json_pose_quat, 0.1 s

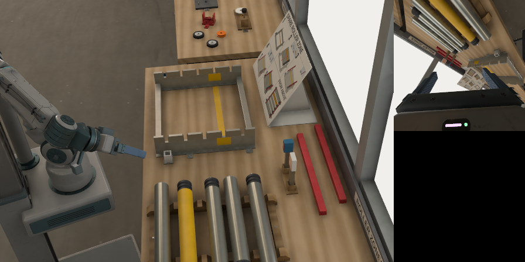R 239 -258 326, 75 2 -66, -38 83 -41, 110. Base. Camera 79 -1392 1367, 23 72 -66, 93 -36 -7
{"arm": {"position": [0.239, -0.258, 0.326], "rotation": [0.397, -0.270, 0.870, -0.111], "gripper": 0.110}, "base": [0.000, 0.000, 0.000]}

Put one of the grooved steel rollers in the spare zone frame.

{"base": [0.000, 0.000, -0.093]}
